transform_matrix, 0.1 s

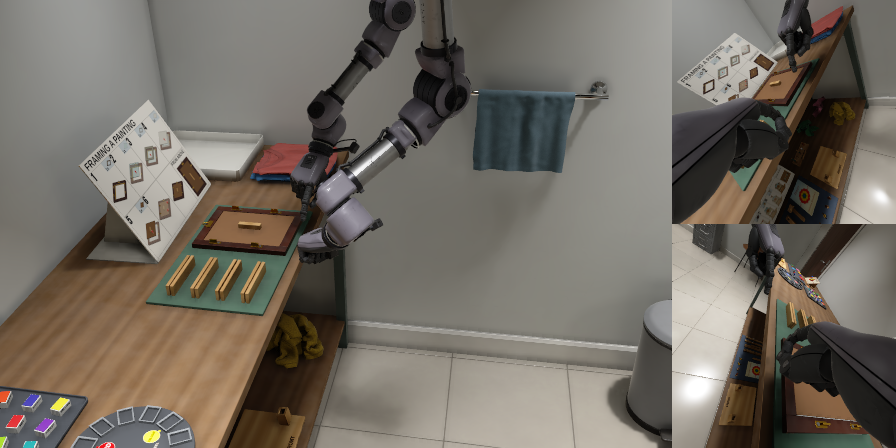R 112 -144 71, 8 6 -100, 86 51 10, 0, tips 33 78 94, 27 111 121, 5 40 64, -11 37 59, -27 37 54. L 218 114 69, 2 -10 -99, -19 98 -11, 0, tips 33 -78 95, 26 -110 121, 5 -40 64, -11 -38 59, -27 -36 55. Base. Camera 812 1354 996, -39 -77 -51, -88 47 -4
right matrix: -0.509 0.857 0.083 0.112 0.861 0.506 0.056 -0.144 0.006 0.099 -0.995 0.071; gripper: 0.000; thumb: 0.033 0.078 0.094; index: 0.027 0.111 0.121; middle: 0.005 0.040 0.064; ring: -0.011 0.037 0.059; little: -0.027 0.037 0.054
left matrix: -0.982 -0.187 0.021 0.218 -0.189 0.977 -0.104 0.114 -0.001 -0.106 -0.994 0.069; gripper: 0.000; thumb: 0.033 -0.078 0.095; index: 0.026 -0.110 0.121; middle: 0.005 -0.040 0.064; ring: -0.011 -0.038 0.059; little: -0.027 -0.036 0.055
base: 0.000 0.000 0.000

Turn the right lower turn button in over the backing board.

right matrix: -0.509 0.857 0.083 0.113 0.861 0.506 0.055 -0.145 0.005 0.100 -0.995 0.071; thumb: 0.033 0.078 0.095; index: 0.027 0.110 0.121; middle: 0.005 0.041 0.064; ring: -0.011 0.038 0.059
left matrix: -0.982 -0.188 0.022 0.219 -0.189 0.976 -0.106 0.114 -0.002 -0.108 -0.994 0.069; middle: 0.005 -0.040 0.065
base: 0.024 -0.019 -0.125
